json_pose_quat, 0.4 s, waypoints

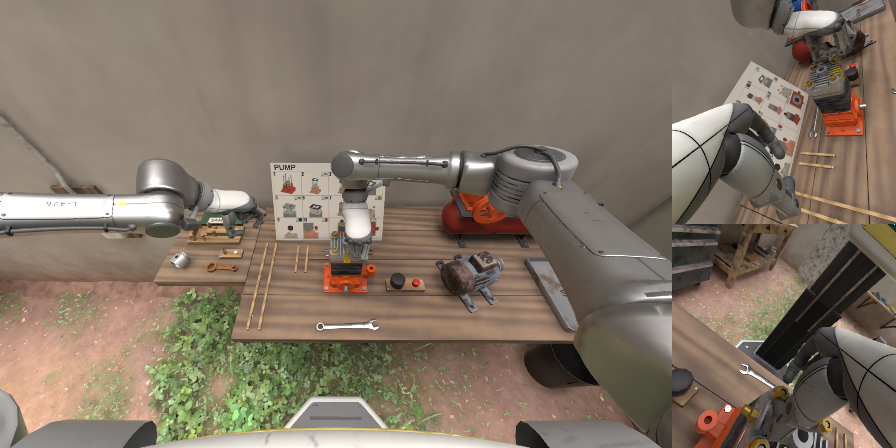R 529 -66 217, 0 0 -100, -100 -4 0, 13, tips 16 30 122, 18 72 123, 7 47 80, -11 43 71. L 549 235 278, 0 0 -100, -61 79 0, 13, tips 16 -30 122, 18 -72 123, 7 -47 80, -11 -43 71. Base. Head 0 49. Camera 135 2 781, 66 0 -75, 0 -100 0
{"right": {"position": [0.529, -0.066, 0.217], "rotation": [0.001, 0.723, -0.691, 0.002], "gripper": 0.013, "thumb": [0.016, 0.030, 0.122], "index": [0.018, 0.072, 0.123], "middle": [0.007, 0.047, 0.080], "ring": [-0.011, 0.043, 0.071]}, "left": {"position": [0.549, 0.235, 0.278], "rotation": [0.001, -0.325, 0.946, 0.000], "gripper": 0.013, "thumb": [0.016, -0.030, 0.122], "index": [0.018, -0.072, 0.123], "middle": [0.007, -0.047, 0.080], "ring": [-0.011, -0.043, 0.071]}, "base": [0.000, 0.000, 0.000], "head": [0.001, 0.850]}

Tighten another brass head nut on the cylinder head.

{"right": {"position": [0.529, -0.065, 0.217], "gripper": 0.004, "thumb": [0.018, 0.036, 0.122], "index": [0.019, 0.065, 0.124]}, "left": {"gripper": 0.014, "thumb": [0.016, -0.029, 0.122], "index": [0.017, -0.072, 0.123], "middle": [0.006, -0.048, 0.080], "ring": [-0.011, -0.043, 0.072]}}
